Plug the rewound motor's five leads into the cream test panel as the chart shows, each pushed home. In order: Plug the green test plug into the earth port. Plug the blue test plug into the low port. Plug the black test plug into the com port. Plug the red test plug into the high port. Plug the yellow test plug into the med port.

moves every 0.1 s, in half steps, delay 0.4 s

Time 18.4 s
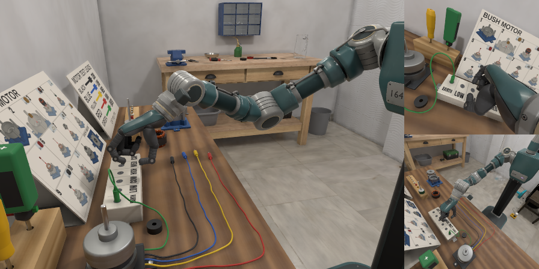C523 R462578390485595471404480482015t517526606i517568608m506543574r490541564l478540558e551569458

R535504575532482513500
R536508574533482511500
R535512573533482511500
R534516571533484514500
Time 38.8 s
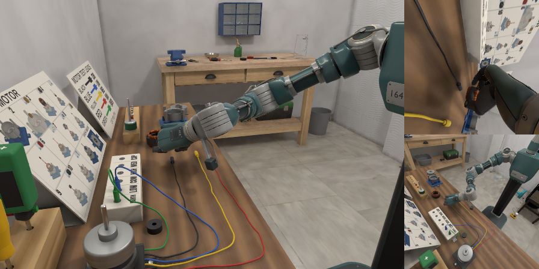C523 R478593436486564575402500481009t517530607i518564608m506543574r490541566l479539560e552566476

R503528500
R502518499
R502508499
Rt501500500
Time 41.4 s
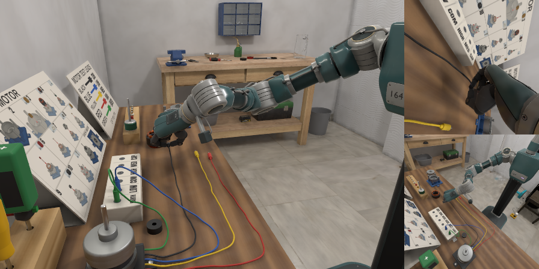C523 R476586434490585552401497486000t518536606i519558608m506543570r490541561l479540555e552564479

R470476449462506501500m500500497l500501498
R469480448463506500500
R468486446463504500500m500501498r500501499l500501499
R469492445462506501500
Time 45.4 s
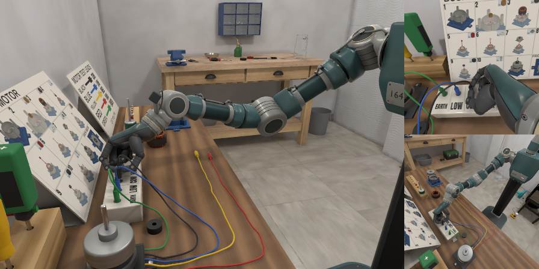C523 R452586390491577437400497509000t518536606i519558608m506545562r490543555l478542551e553573455

hold
hold
hold
R505504496
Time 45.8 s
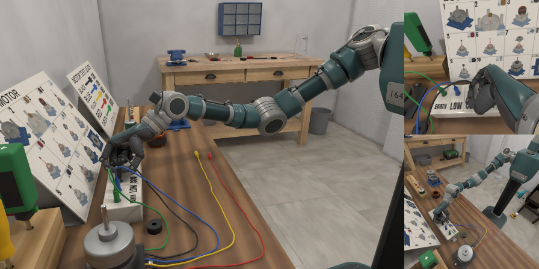C523 R452586390491577437400496509000t518536606i519558608m506545563r490543555l478542551e553573455

R505506496
R506512498
R506516498
R506522498
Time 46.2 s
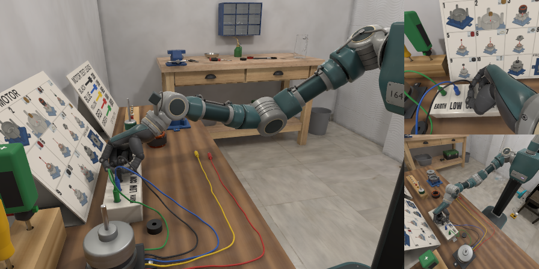C523 R452587390491577437400497509000t518536606i518558608m506545563r490543555l478542551e553573455

R506526498
R506526498
R505526496
hold
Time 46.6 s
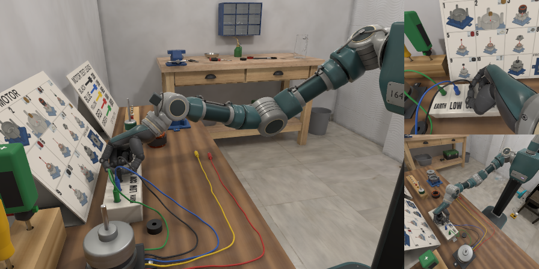C523 R452587390491577436401496509000t519536606i518558608m506545563r490543555l478542551e553573455

hold
Rt500519489
hold
Rt500514492i503486492
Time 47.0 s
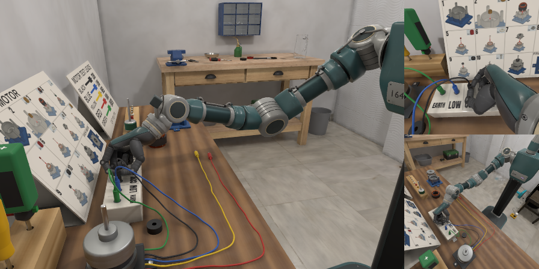C523 R452589391491576436401496509000t520537605i518558608m506545563r490543555l478542551e554574455

R506508495t500505498i501495498
R505500496t500499500i500501500
R503498497t500498500
R505496496503500500500t501497501i500502500
R505488496514500498500t501496502i500503500
R503480495527500495500t500496501i499504500
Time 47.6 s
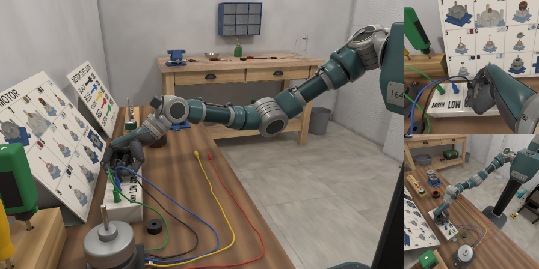C523 R452589391491577436401496509000t520537605i518558608m506545563r490543555l478542551e554574455

R502476496535500495500i499504500
R500480497535500495500t499499499m500499503r500498502l500499502
R500482497535500495500t498499500i500501500m500499507r500499504l500499503
R500484497536500496500t498499500m500499509r500498507l501498506
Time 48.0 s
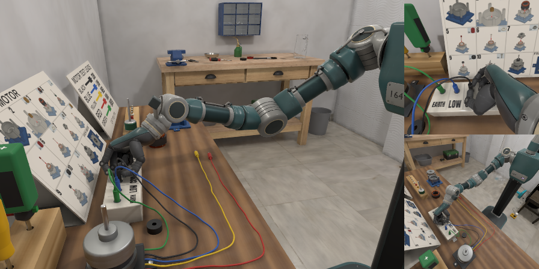C523 R452589390492580440400497509004t520534606i518561608m506545563r490543555l478542551e553573454

R503488497536500496500
R503492497535500495500t499499500m500500505r500500504l500500503
R502496496530500496500r500500502l500500502
R500498497523500496500r500500502l500500502
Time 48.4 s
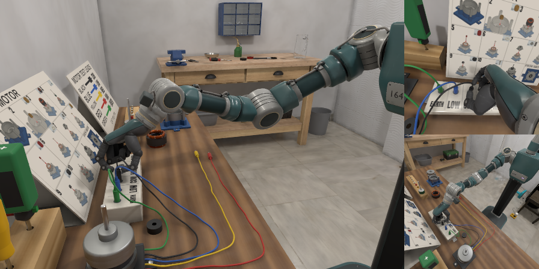C523 R452585391496592462400499509007t519531606i518564608m506544566r490542558l478541552e547564449

R503500497512500498500
R503498500r500500501
Rr500499501
Rl501499501
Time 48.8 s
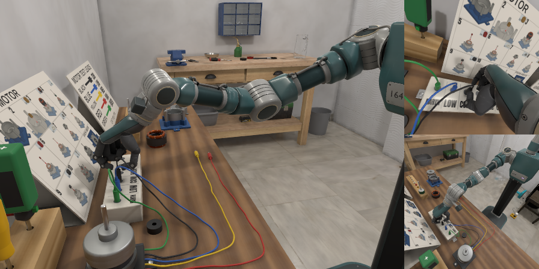C523 R452584391499599486400500509008t518530606i518564608m506543573r490541563l478540557e544556443

Rr500499501
hold
R505500496
hold
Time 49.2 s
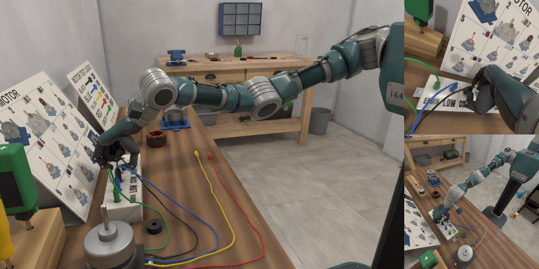C523 R451584391500600491400500509008t518530606i518564608m506543574r490541565l478540559e544554441

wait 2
R501496502t500505500i501495500
R498496501
R498496501i501495500
Ri500495500
Rt500496500i500495500
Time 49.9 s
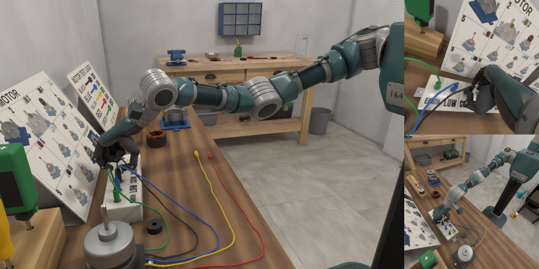C523 R452584391499600491400500509008t518530606i518564608m506543574r490540566l479539560e544554441

Ri500495500
Ri501495499
Rt500502499i500498498
R504500499t501510496i502493495m500500498r500501498l500501498
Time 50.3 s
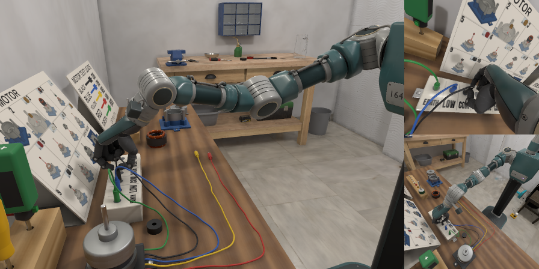C523 R451584391500600491400500509001t518535606i519558608m506543574r490540566l479539560e543554441

R504504499t502516492i503488491m500500497r500500497l501500497
R504508499m500500497l501500497
R504514499t501515493i502487492m500500497r500500497l501500497
R506520500i503486492m500500497r500500497
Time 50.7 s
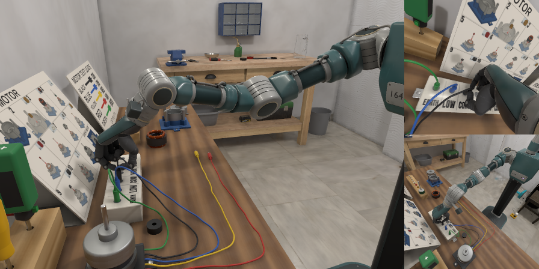C523 R451584391499600491400500509002t518531606i519553608m506543574r490540566l479539560e543554441

R506526500502500499500t502516492i503485491m500500497l500500498
R506530500m500500497r500500497l500500498
R506530500t502517491i503484490m500500497l500501498
hold
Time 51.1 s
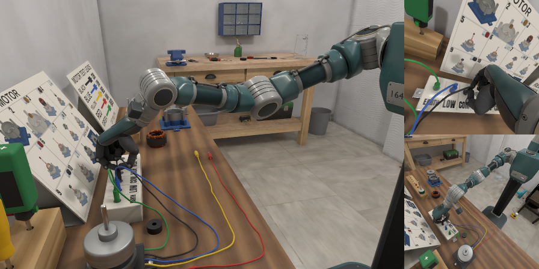C523 R451584391499600491400500509000t518535605i519553607m507543570r490540563l479539556e543554441

Rt502518490i503483489m500501498r500501498l500501498
hold
hold
R506512498t502517491i503484490e500498503
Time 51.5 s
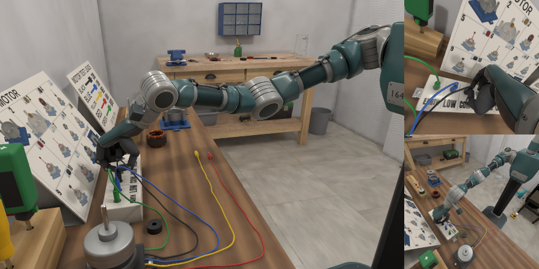C523 R451585391498600490400499509000t518535605i519553607m507543566r490540559l479540553e544555441

R506502495t501509496i501494496m500499503r500500503l500500503
R506500495t500498501i499506500m500499507r500499504l500499503
R507498496t500494502i498510500m500499505r500499507l500499506
R506492500503500500500t500492503i498511501
R505486506508498501500t500495501i499507501m500500502r500501503l501500504
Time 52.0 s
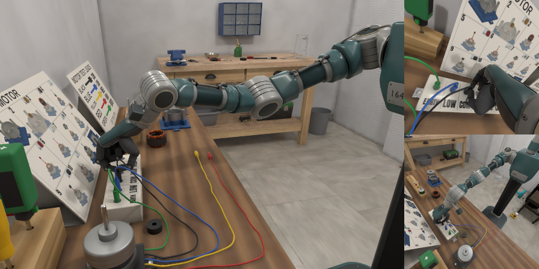C523 R451585391499600491400500509000t518535606i519553607m507544565r490541558l478540552e544554441

R510476512513496500500i500502500m500500504r500500502
R517470520517496501500t500501499
R530466532523496502500i500499500r500500501
R544468544526494499500
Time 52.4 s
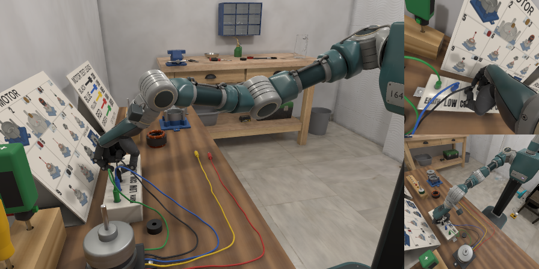C523 R451584391500600493400500509009t517530608i518564607m507543570r490540564l478539558e543554441

R557476552528492500500
R565484555528492500500
R574494560528494500500
R580500564530494498500e515522571
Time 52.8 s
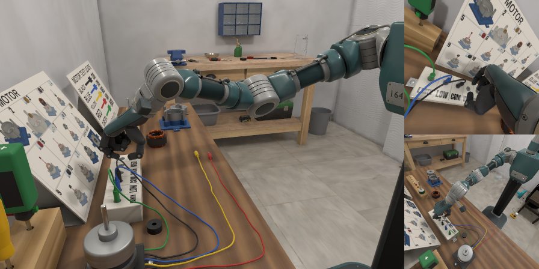C523 R456578397498600507400498506009t517530607i518564607m507543574r490540566l479539559e543554444

R584508566530492498500
R585514567530492498500
R587520566530494498500
R584524563530494498500
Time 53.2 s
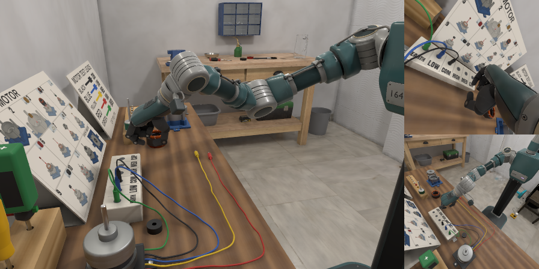C523 R470576411496596527400496500008t517530607i518564608m507543574r490540566l479539559e545559457

R579528557528494500500
R573532553528494500500
R565536547530494498500
R556538536530494498500e515490542
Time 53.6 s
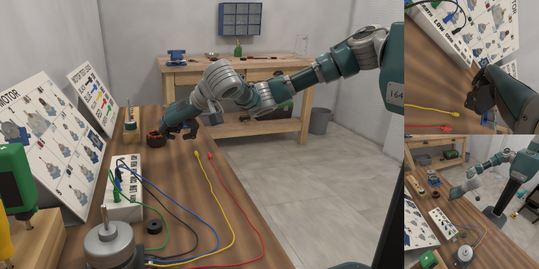C523 R488579426494588547400496494008t517530607i518564608m507543574r490540566l479539559e550564473

R542536525526494499500e490452537
R528532518523496499500e472428529
R517526511517498499500e473442512
R508518504513498500500e482466500
